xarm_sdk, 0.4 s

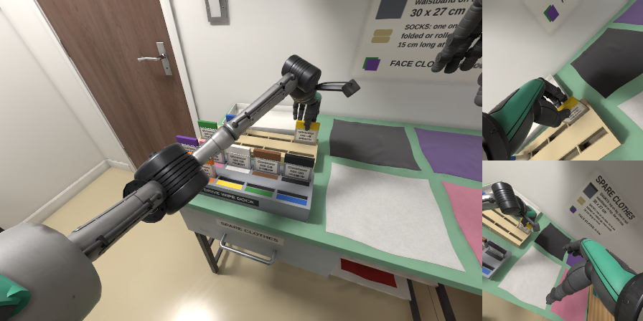R 512 -145 1129, 0 0 -100, 100 0 0, 96, tips 15 -12 123, 21 106 124, 4 106 125, -13 107 122, -28 104 102. L 731 32 908, 8 1 -100, -98 18 -8, 3, tips 17 -36 124, 24 -56 126, 4 -53 125, -13 -50 122, -28 -52 109. Base. Head 20 30. Camera 176 31 1231, 69 30 -66, 33 -94 -7
right.set_servo_cartesian([511.6, -145.0, 1129.1, -179.9, 0.0, 90.0])
right.set_gripper_position(850)
right.move_thumb(14.9, -12.0, 123.1)
right.move_index(21.1, 105.6, 124.2)
right.move_middle(3.9, 106.3, 125.3)
right.move_ring(-12.6, 106.7, 121.6)
right.move_little(-28.2, 104.3, 102.2)
left.set_servo_cartesian([730.9, 32.2, 908.2, -175.3, 1.2, -100.1])
left.set_gripper_position(31)
left.move_thumb(17.1, -36.3, 123.9)
left.move_index(24.0, -56.0, 125.6)
left.move_middle(4.4, -53.4, 124.8)
left.move_ring(-13.0, -50.4, 122.0)
left.move_little(-27.7, -51.7, 109.0)
base.move(0.0, 0.0, 0.0)
head.move(20.0, 29.9)

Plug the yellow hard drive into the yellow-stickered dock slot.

right.set_servo_cartesian([511.1, -145.0, 1129.4, -180.0, 0.0, 90.0])
left.set_servo_cartesian([729.9, 31.8, 974.5, -175.3, 1.2, -100.1])
left.set_gripper_position(0)
left.move_thumb(18.3, -64.0, 111.0)
left.move_index(20.2, -39.6, 118.3)
left.move_middle(4.5, -46.7, 121.6)
left.move_ring(-11.8, -45.3, 119.4)
left.move_little(-27.7, -51.6, 109.0)
base.move(-0.1, -0.1, 0.0)
